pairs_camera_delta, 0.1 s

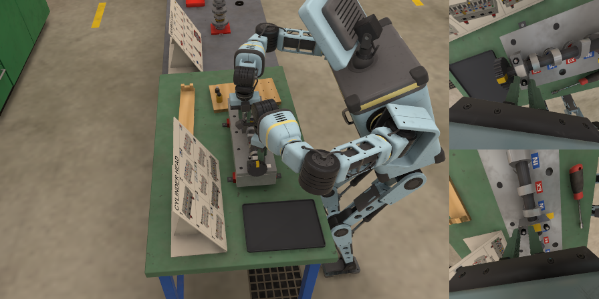R 78 -118 1572, 4 69 72, 100 -7 2, 18. L 136 19 1439, 3 69 72, 46 -65 60, 18. Base. Camera 1229, -4 -69 -72

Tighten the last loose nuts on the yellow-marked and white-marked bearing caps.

R: position x=+0 y=+0 z=+0 rotation rx=-0.7 ry=-12.3 rz=-12.8 | L: rotation rx=-0.6 ry=-12.3 rz=-12.8 | base forward=+0 left=+0 turn_left=+0.0
